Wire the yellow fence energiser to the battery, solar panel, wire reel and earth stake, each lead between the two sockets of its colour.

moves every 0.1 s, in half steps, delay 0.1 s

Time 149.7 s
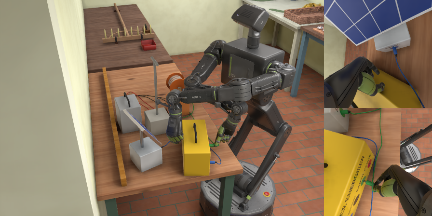C532 R561752567452568444502564577000t515542624i516556626m506544568r490540561l479540555e537699627 L513737562539589525546458578015t516475624i515432625m506456575r490460566l479461560e581669554

R468500502 L514502502
R465500503m500500497r500501498l500501498 L517504501t492505501
R463502503 L517504501t489509502
R466502502 L517506501t486512503
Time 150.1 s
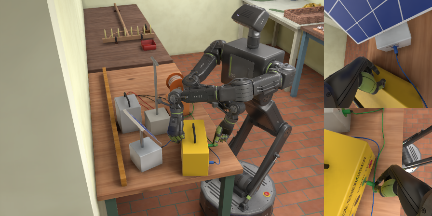C532 R558752567453568444502564576000t512542624i516557626m506544565r490540558l479541553e535699628 L515736562538589526546458578008t524467622i515432625m506456575r490460566l479461560e582668553

Rm500501499r499501499l500501499 Lt484514503
Lt482516502
Lt479519502
Rr500501499 Lt477520501
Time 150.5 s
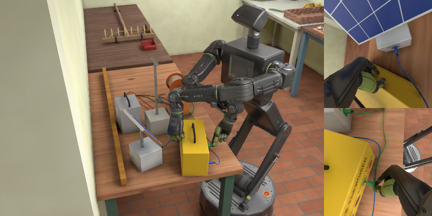C532 R557752567454569444503564576000t511542624i516557626m506545563r490542557l478542551e534699629 L514736562538589525546458578007t525466623i515432625m506456575r490460566l479461560e583668552

R482500500t509538477i509458474r500501500 L509512504t475522501
R495500502t507524488i506471486m500500502r500500503l501498502 L485512504t473523500
R501500503t504498498i501496497m500499507r500499504l501498506 L474510503t474522499
Rt503483500i499512499m500499509r500499505l501498507 L482504505t478519498
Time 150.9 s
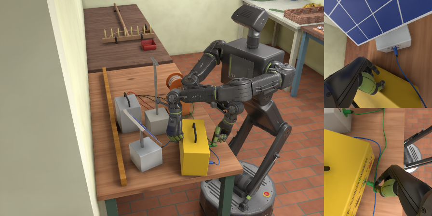C532 R557753567452568445503564577000t512541624i516556626m506545564r490542558l479541552e535699628 L511737562539589526545457578016t513475624i515432625m506456575r490460566l479461560e579670557

R501498503t503482500i499516499m500499507 L494498504t485514498
Rt503484500i499517500m500500505l500499504 Lt488512498
R505492503t502489500i499507501m500500502r500500502l500500502 L504496500t494507499
R508482511499502502500i500500501m500500502r500500502l500500501 L504496500t498503500
